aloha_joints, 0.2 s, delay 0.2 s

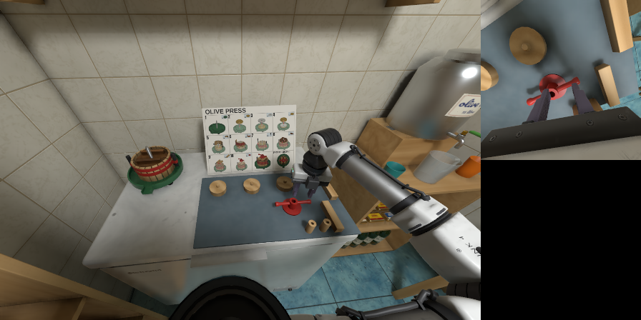R joints 98 95 -82 115 98 -95 34, 577 -283 80, 0 0 -100, -29 -96 0, 42. Torso joints 599. Base. Head -8 41. Camera 254 -12 549, 75 -11 -65, -14 -99 0
[1.711, 1.661, -1.429, 2.007, 1.714, -1.655, 0.598, 0.38, 0.599, 0.000, 0.000, 0.000, -0.140, 0.714]

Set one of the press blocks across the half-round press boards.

[1.851, 1.619, -1.447, 1.902, 1.657, -1.674, 0.148, 0.38, 0.600, 0.000, 0.000, 0.000, -0.140, 0.714]
